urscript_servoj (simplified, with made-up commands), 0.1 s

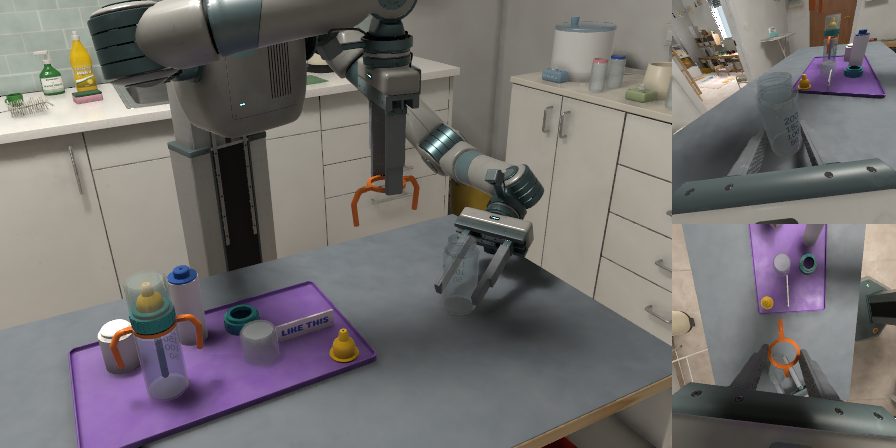R joints 102 30 -89 83 -80 98 -8, 674 -173 252, -1 0 -100, -88 47 1, 57. L joints 46 14 -40 70 91 -59 119, 735 -62 32, 16 -90 -41, -98 -18 0, 57. Torso joints 687. Base. Camera 1229 -753 563, -68 59 -43, 67 74 -4
right: servoj([1.7741, 0.5170, -1.5496, 1.4503, -1.4035, 1.7168, -0.1385])
right: rq_move(142)
left: servoj([0.8030, 0.2508, -0.7051, 1.2148, 1.5930, -1.0238, 2.0783])
left: rq_move(142)
set_torso([0.687])
set_base([0.000, 0.000, 0.0000])

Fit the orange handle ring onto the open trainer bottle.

right: servoj([1.7473, 0.3634, -1.5532, 1.2837, -1.4336, 1.6864, -0.1680])
right: rq_move(150)
left: rq_move(150)
set_base([0.000, 0.000, 0.0002])
